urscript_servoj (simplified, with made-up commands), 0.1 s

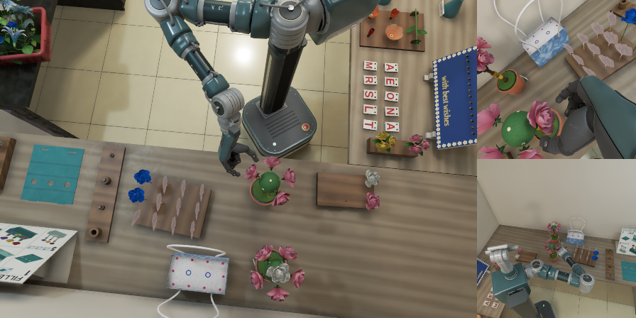R joints 92 134 -108 140 50 -47 128, 304 -432 276, 68 37 -64, 9 -90 -42, 41, tips 15 9 124, 15 85 126, 6 44 74, -10 40 66, -22 39 59. Torso joints 826. Base. Camera 467 -546 1238, -20 11 -97, 49 87 0
servoj([1.5998, 2.3383, -1.8782, 2.4442, 0.8784, -0.8278, 2.2357])
rq_move(147)
set_thumb([0.015, 0.009, 0.124])
set_index([0.015, 0.085, 0.126])
set_middle([0.006, 0.044, 0.074])
set_ring([-0.010, 0.040, 0.066])
set_little([-0.022, 0.039, 0.059])
set_torso([0.826])
set_base([0.000, 0.000, 0.0000])

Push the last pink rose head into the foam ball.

servoj([1.5796, 2.3641, -1.8568, 2.4420, 0.9111, -0.8081, 2.2018])
rq_move(145)
set_thumb([0.014, 0.008, 0.125])
set_ring([-0.010, 0.041, 0.066])
set_little([-0.021, 0.039, 0.060])
